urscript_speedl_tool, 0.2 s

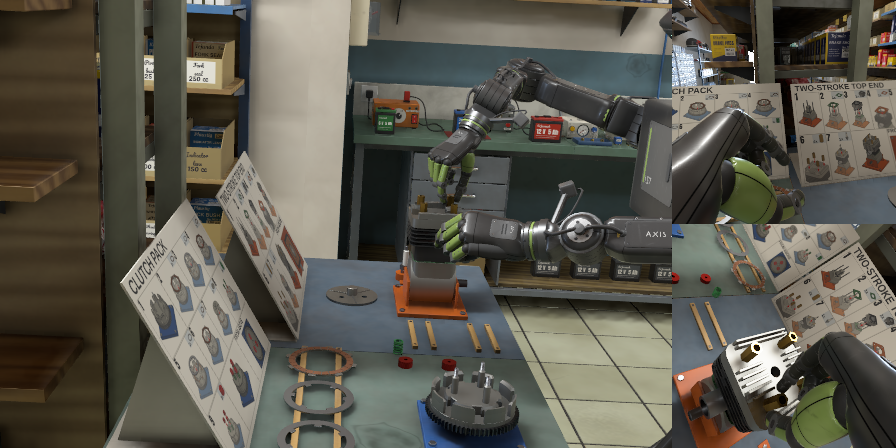R 253 388 1623, -1 100 1, -81 0 -58, 10, tips 14 29 124, 15 65 126, 6 43 70, -10 40 63, -21 39 57. L 209 394 1285, -46 63 63, 86 49 14, 15, tips 15 -26 124, 15 -68 125, 6 -43 74, -10 -40 66, -21 -39 60. Base. Camera 611, 1 27 96, 100 -5 0

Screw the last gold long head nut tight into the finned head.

speedl(in_tool([0.001, -0.001, 0.000, -0.01, 0.00, -1.52]), a=5) # right
rq_move(228) # right
set_thumb([0.000, 0.000, 0.000]) # right
set_index([0.000, 0.000, 0.000]) # right
set_middle([0.000, 0.000, 0.006]) # right
set_ring([0.000, 0.000, 0.006]) # right
set_little([-0.001, -0.001, 0.005]) # right
speedl(in_tool([0.000, 0.000, 0.000, 0.00, 0.00, 0.00]), a=5) # left
rq_move(214) # left
set_thumb([0.000, 0.000, 0.000]) # left
set_index([0.000, 0.000, 0.000]) # left
set_middle([0.000, 0.000, 0.000]) # left
set_ring([0.000, 0.000, 0.000]) # left
set_little([0.000, 0.000, 0.000]) # left
set_base([0.000, 0.000, 0.00])
